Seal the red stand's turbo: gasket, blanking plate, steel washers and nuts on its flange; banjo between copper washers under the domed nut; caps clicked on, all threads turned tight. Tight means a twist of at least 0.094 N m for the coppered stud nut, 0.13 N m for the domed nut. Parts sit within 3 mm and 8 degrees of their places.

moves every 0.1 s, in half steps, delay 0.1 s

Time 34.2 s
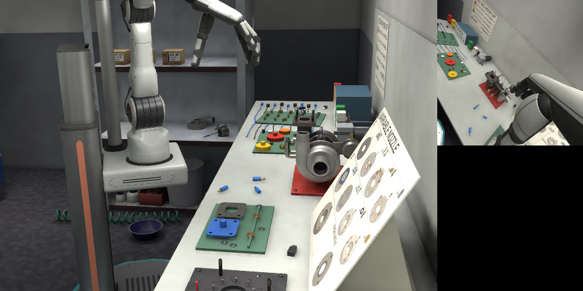C517 R508554633499600500598500519136t521485675i530648677m506649678r482650673l460647646e438519713

hold
B495498500
B483492500
B471486501
B465484501
B471487500
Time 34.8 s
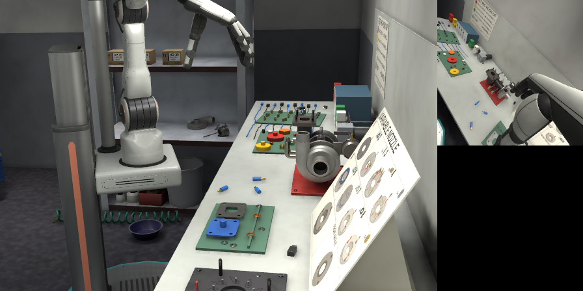C517 R500554628499600500598501519136t521485675i530648677m506649678r482650673l460647646e432519709

B485493500
hold
hold
R502500504
hold
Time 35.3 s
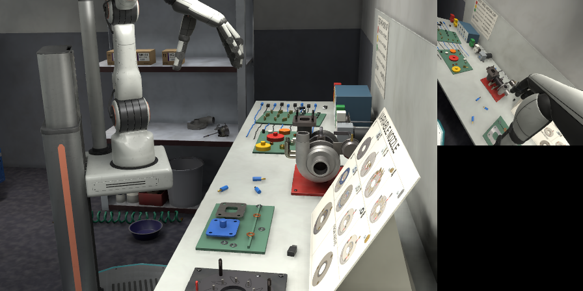C517 R495554624499600500598500519136t521484675i530649677m506649678r482650673l460647646e425519704

hold
hold
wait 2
Ri498500500m500482499r500493501l500499500
Ri495500500m500444486r500461498l502479508
Ri493500499m502422452r502417467l507436502
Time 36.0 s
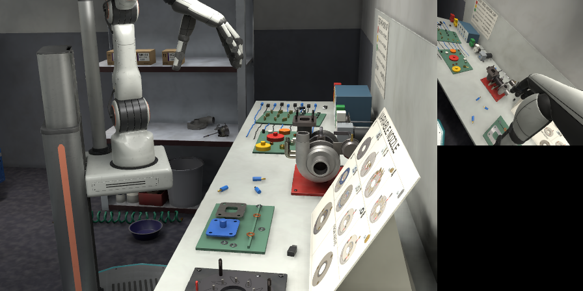C517 R495555624499600500598500519136t521484675i529649677m506644678r482648673l460646646e425519704

Ri494500499m503439433r503421431l510414467
Rm503473448r503457428l507437435
Rr501491464l503478442
Rm500499494r501500492l501500474
Rm500500498r500500497l500502493
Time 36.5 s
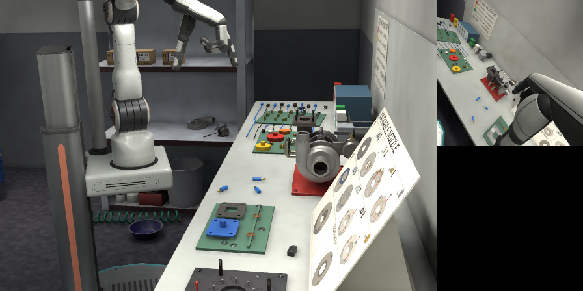C517 R495554624499600500598500519099t521484675i522648676m509562608r486556599l470554593e425519704

Rr500500497l500500497
Rr500500497
Rr500500498
Ri500498501r500501498
R500502500t500506501i500487502
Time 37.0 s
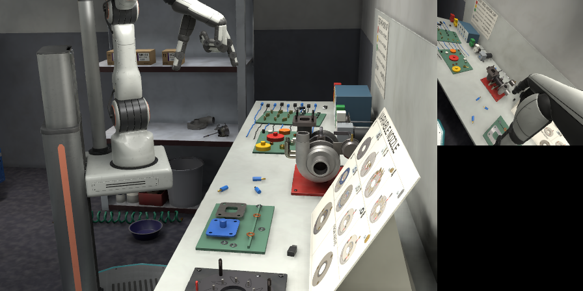C517 R495555624499600500598500519100t521484675i522648676m509562606r486556595l470555585e425519704

R500508498t500511501i500481502
R502516496500502500500t500512501
R502520494t500513500i500489500
R502524492t500512500i500488500
R502530490500502500500t500512500i500488500
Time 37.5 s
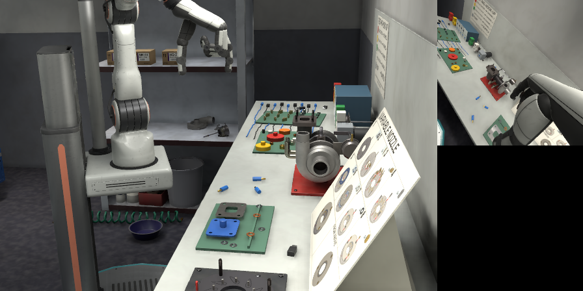C517 R495558623499600501598501518071t522501677i522626678m509562606r486557594l470555585e425519704

R504536488500504498500t500513500i500489498
R504540486500504498500t500512500i500488489
R502542484500504500500t500510499i501488482
R504544484498506500500t500509494i502489482
R504546486498506498500t500510486i502490490
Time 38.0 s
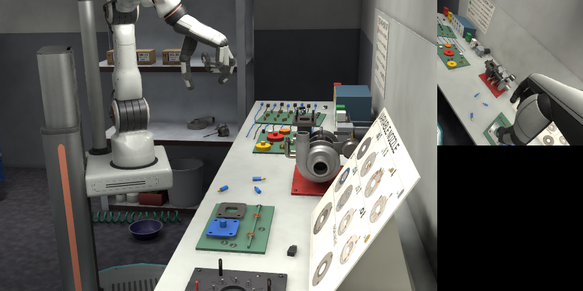C517 R496569619500600501599500515042t522520676i523603663m509562606r486557594l470555585e426519703

R504544486498504498500t501508483i501497496
R502544486498504498500t500504490i500497499
R504544486500506498500t501506491i500498500
R504544486500506498500t501504495
R504544484498506498500t501503496
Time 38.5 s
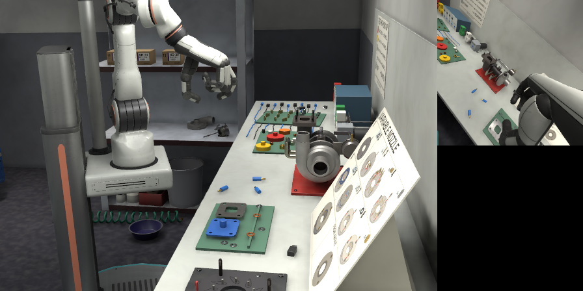C517 R497583614501600501600499509024t523533655i524596656m509562606r486557594l470555585e426519701

R502544484498506500500t500502499
R502544486498506500500t500504500
R504546486500506498500i500498499r500500499l501501499
R504544486500506498500t501506499i501494498m500500497r500501497l501501497
R504544484498506498500t500501500i500498500m500500499r500500499l501500500
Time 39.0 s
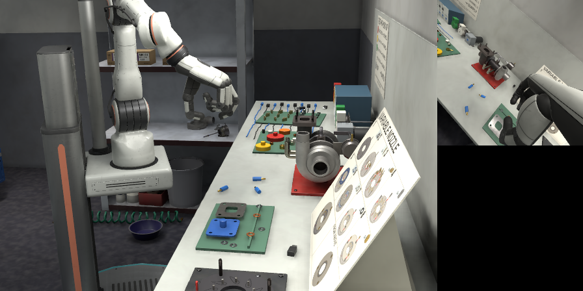C517 R498594610502600501600498504020t523537655i524594656m509562605r486557594l470555584e427519699

R504544484498508498500t501505499i501496499m500500498r500500498l500500498
R504544484498508498500t500499501i499503501m500500502r500500501l500500501
R502544486498506498500r500500501l500500501
R502546486498506498500
R504544486498506498500t500499500i500501500
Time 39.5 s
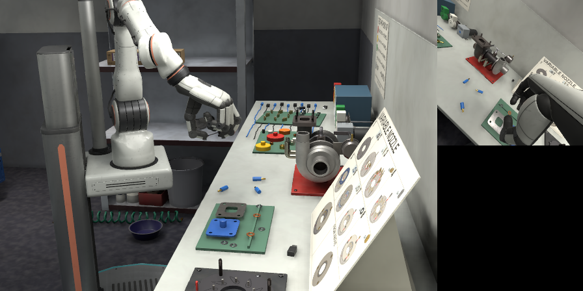C517 R499607605503600501600497498018t524539655i524594656m509561605r486557593l470556584e429519695

R504544484498506498500
R504544484498506500500
R504546486500506500500
R504542486498506498500
R502544486498506498500
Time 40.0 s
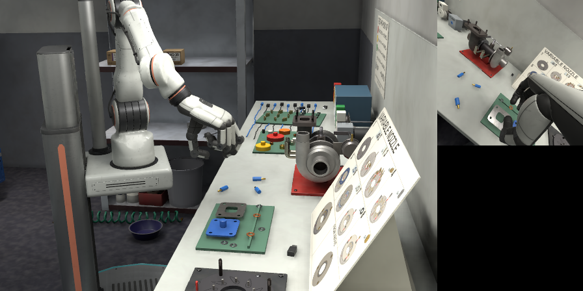C517 R500619601504600501600497492019t524538655i524595656m509562605r486557594l470555584e431520689

R502544486498506498500
R504546486498506498500
R504544486498506498500
R504544486
R504544484498504500500
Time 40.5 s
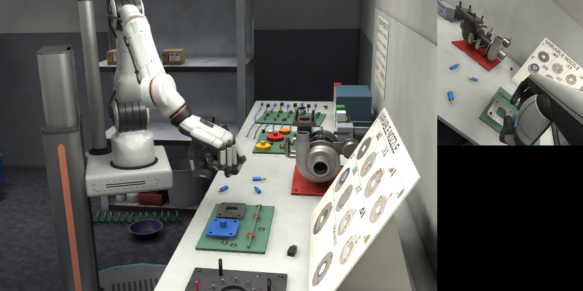C517 R501632597505600500599495487019t524538655i524595656m509562605r486557594l470555584e433522683

R504544484498506500500
R504540488
R502536490498504498500
R502532490
R502526492500502498500
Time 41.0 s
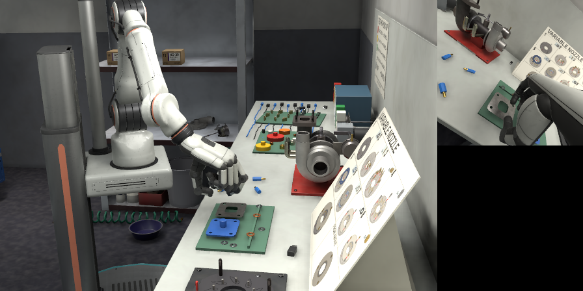C517 R502644592505600499598495483019t524538655i524595656m509562605r486557594l470555584e436524674

R502522492
R502516494498502500500
R502512498
R500504500
hold
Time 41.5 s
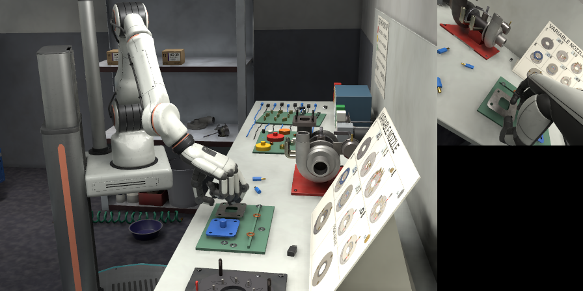C517 R502649591505600499598495482019t524538655i524595656m509562605r486557594l470555584e437526671

R500500500
R500500502
hold
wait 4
R500496504
hold
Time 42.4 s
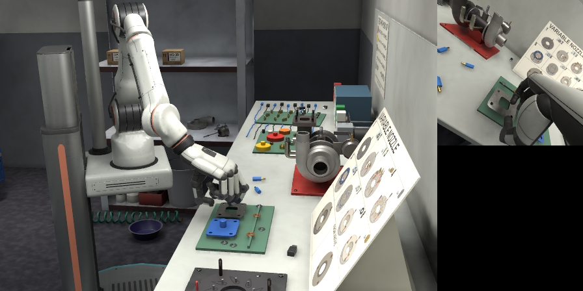C517 R502649591505600499598494482019t524538655i524595656m509562605r486557594l470555584e437526671

hold
hold
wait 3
R502512512
R504524522502500500500
R504526518
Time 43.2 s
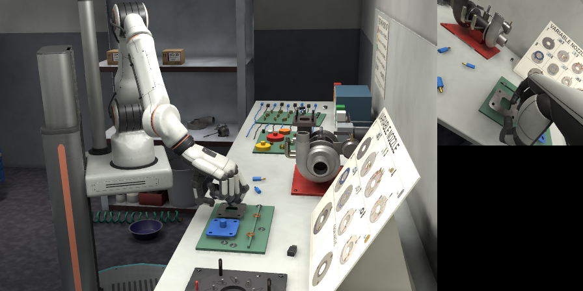C517 R503650592505600499598494482019t524538655i524595656m509562605r486557594l470555584e437526671

R502520508
R500512502
hold
R500498502
hold
Rt501504500i500497500
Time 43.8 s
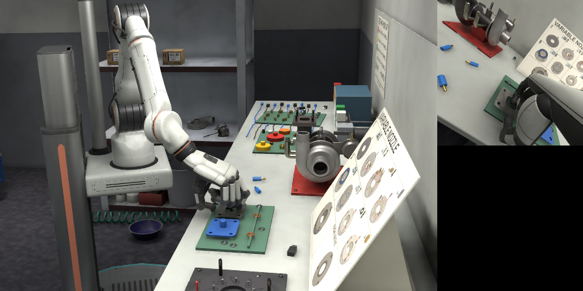C517 R503654594505600500598495482019t524538655i524595656m509562605r486557594l470555584e438526670

Rt501506500i501495500
hold
Ri500495500
Ri500495500
Rt499501500i500495500
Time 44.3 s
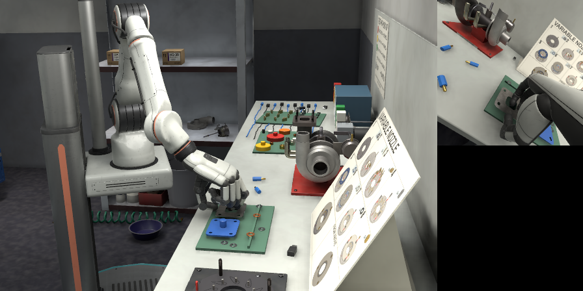C517 R503654594505600500598495482010t525544655i525589657m509561605r486557594l470555584e438526670

Rt500502500i501495500
Rt500504500i501495500
Rt500504500i500495500
Rt500500499i500495500
Rt500501499i500498499m500500499r500500499
Rt501503498i501497497m500500496r500500496l501501497
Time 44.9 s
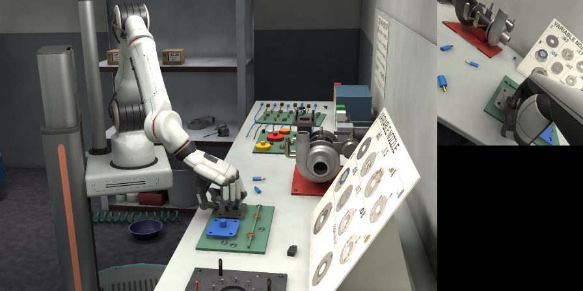C517 R503654594506600500598495482004t524546655i525582657m509561605r486557594l470555584e438526670

Rm500500495l501501496
R500496502t500505499i500496499m500500495r500500496
R500490502t500504499m500500495r500500496l500501497
R500482500m500500496r500500496l500501497
R500478500i501496497m500500496r500501496l500501497
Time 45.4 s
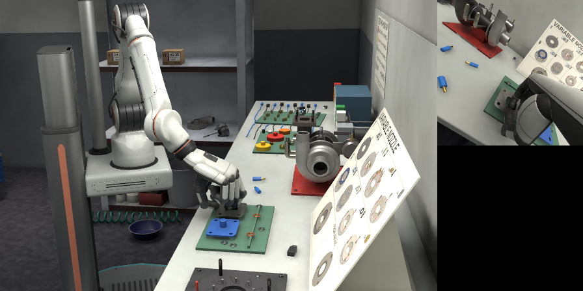C517 R503653594505600500598495482003t524548654i525582657m509562598r486557588l470557579e438526670

R500480502m500500496r500501496l500501497
R500484502
R500490500i501496498m500501497r499501497l500501497
hold
R500498502m500501499r500502499
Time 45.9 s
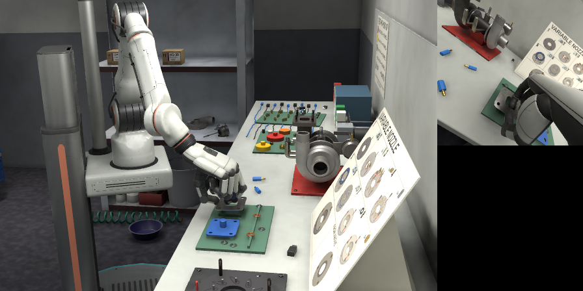C517 R503649594505600500598495482003t524548654i526582657m509562592r486558582l469559574e437525672

hold
R502496504
R510482518
R522466534
R538446554
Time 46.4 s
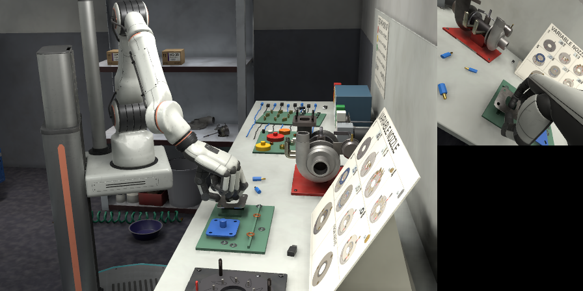C517 R506646597506600500598495482003t524548654i526582657m509563592r486560582l469559574e437524676

R551432570
R557422580500500502500
R559422582502500502500
R559424582
R561424583502500500500
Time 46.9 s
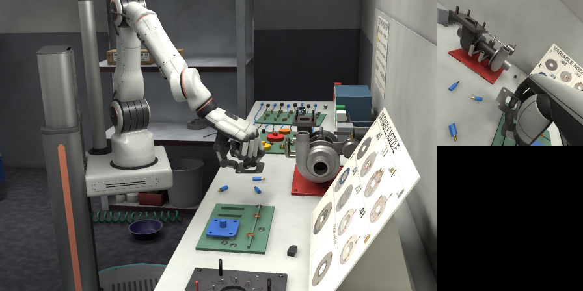C517 R521626617504600499598496482003t524548654i526582657m509563592r486560582l469559574e431519695

R561428583502500502500
R563432585
R563436587504500500500
R565440589504500500500
R567446591
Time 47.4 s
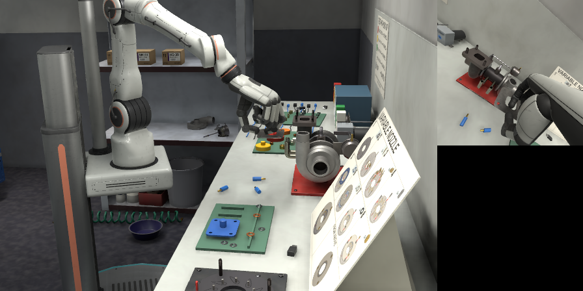C517 R538608640502600500598498481003t524548654i526582657m509563592r486560582l469559574e425519704

R569454593502500500500
R571464597
R573478597502500500500
R571494597
R565508589
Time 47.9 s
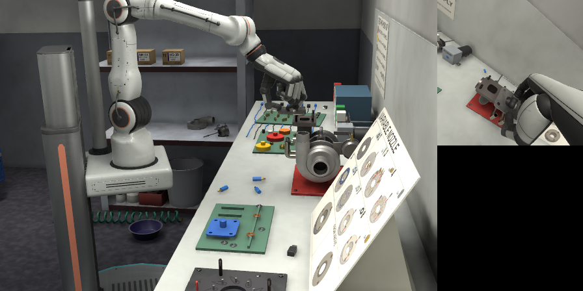C517 R556601663500600500598500481003t524548654i526582657m509563592r486560582l469559574e427519703

R547514568504500498500
R528514542
R514510520
R506504508
hold
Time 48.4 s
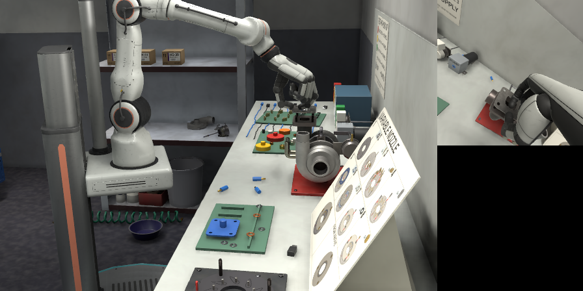C517 R566604677500600501598500481003t524548654i526582657m509563592r486560582l469559574e433519701

hold
hold
hold
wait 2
R498500498
R496500498
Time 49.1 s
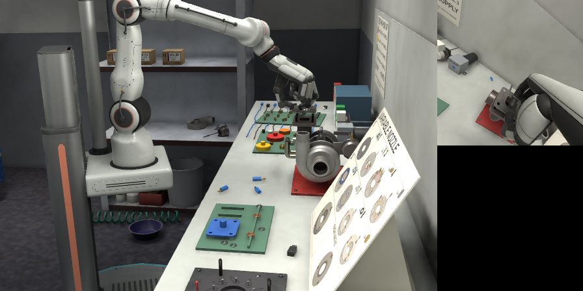C517 R566604676501600501598499481003t524548654i526582657m509563592r486560582l469559574e433519701

hold
hold
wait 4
R500502500498502500500
R500508498498502498500
R500510498498500498500
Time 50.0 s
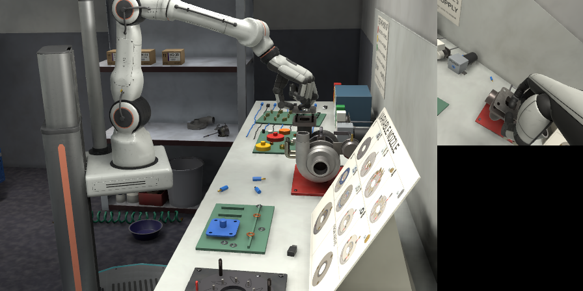C517 R566604676501600501598499480003t524548654i526582657m509563592r486560582l469559574e433519702

R500506498
R502504498
R502506498
R500506498
R498506500
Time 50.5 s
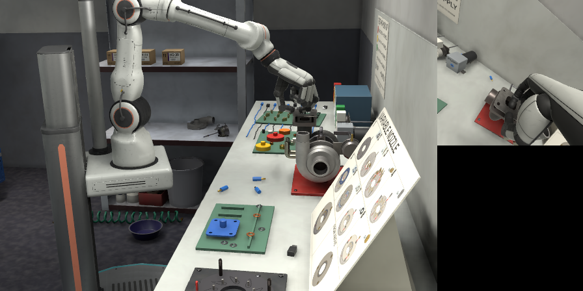C517 R566607676502600500598498480003t524548654i526582657m509563592r486560582l469559574e434519701

R498508500
R498512500
R498514500
R498512500
R498508500
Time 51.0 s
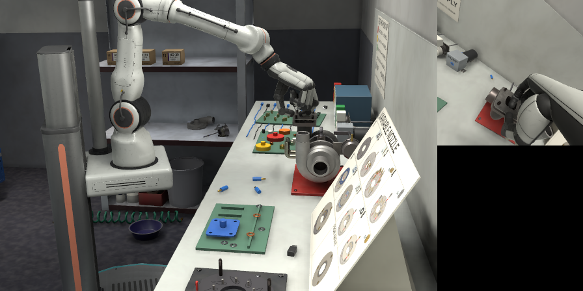C517 R566610676502600500598498480003t524548654i526582657m509563592r486560582l469559574e434519701

R498506500
hold
hold
Rt501502500
Rt500501500i500499500
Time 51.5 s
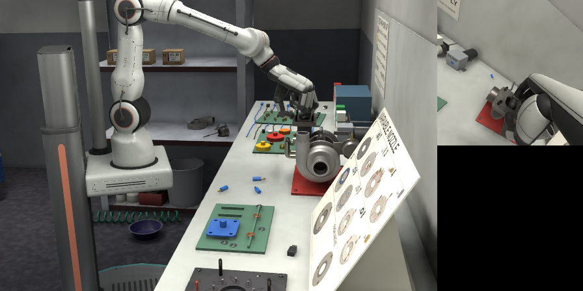C517 R566612676502600500598498480003t524548654i526581656m509563592r486560582l469559574e435519701

Rt500499500i500501500
Rt500499500i500502500
Rt500497500i500503500
R500500500t500497500i499503500
Rt500493501i499508500m500500502r500499502l500499502
